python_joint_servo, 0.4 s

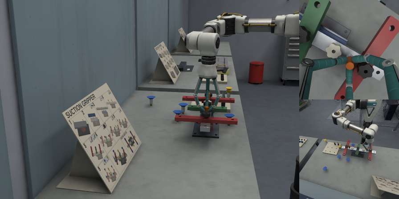R joints 90 21 -98 93 -91 83 163, 473 34 141, 0 -1 -100, 1 100 -1, 10, tips 0 -10 198, 11 6 198, -11 6 198. Torso joints 446. Base. Camera 455 1519 603, 17 -95 -27, -98 -18 0
arm.servo_j([1.576, 0.360, -1.703, 1.620, -1.584, 1.446, 2.838])
arm.gripper.move(0.010)
arm.move_thumb(0.000, -0.010, 0.198)
arm.move_index(0.011, 0.006, 0.198)
arm.move_middle(-0.011, 0.006, 0.198)
torso.move(0.446)
base.move(0.000, 0.000, 0.000)

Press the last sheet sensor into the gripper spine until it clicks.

arm.servo_j([1.583, 0.363, -1.698, 1.629, -1.580, 1.452, 2.845])
arm.gripper.move(0.028)
arm.move_thumb(0.000, 0.011, 0.190)
arm.move_index(-0.017, -0.010, 0.184)
arm.move_middle(0.016, -0.009, 0.185)
